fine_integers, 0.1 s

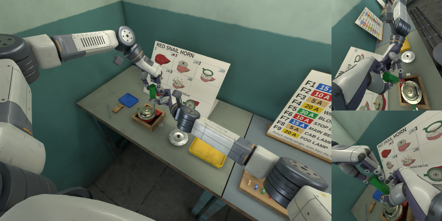R 576 290 165, 0 95 -31, 100 0 0, 23, tips 15 21 125, 15 73 125, 6 44 74, -10 40 66, -21 39 59. L 579 298 207, -1 1 -100, -21 98 1, 11, tips 15 -28 124, 15 -64 126, 7 -45 63, -10 -43 56, -22 -41 51. Base. Head 24 48. Camera 121 33 646, 61 27 -74, 41 -91 0
57553,28976,16462,-14389,-14370,-10438,2300,1508,2051,12450,1541,7337,12529,639,4365,7410,-977,4001,6620,-2101,3887,5944,57896,29818,20676,3374,-31186,-119,1105,1459,-2848,12439,1528,-6429,12565,689,-4477,6287,-1009,-4312,5595,-2174,-4130,5103,0,0,0,4198,8375

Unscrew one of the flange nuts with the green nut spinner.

57588,28942,16472,-14388,-14365,-10439,2309,1495,2073,12449,1539,7371,12505,636,4374,7344,-980,4003,6596,-2158,3896,5897,57712,29871,20671,9704,-29925,-15,0,1592,-4172,12062,1721,-5091,12195,688,-4480,6279,-1021,-4342,5569,-2107,-4046,5170,1,3,-4,4180,8374
